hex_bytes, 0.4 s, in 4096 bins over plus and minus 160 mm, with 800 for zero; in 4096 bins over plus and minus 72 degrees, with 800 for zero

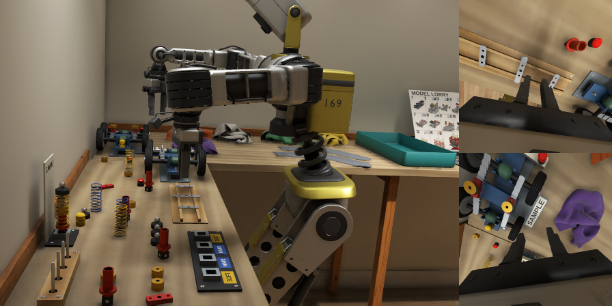R -252 234 1758, 0 100 0, 63 0 77, 44. L -101 316 1219, 0 100 0, -30 0 95, 21. Base. Camera 384, 1 21 98, 100 -7 0

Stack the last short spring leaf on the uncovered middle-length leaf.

8008008008008008009947E066A91D7FD7FD8D0CE9800800800
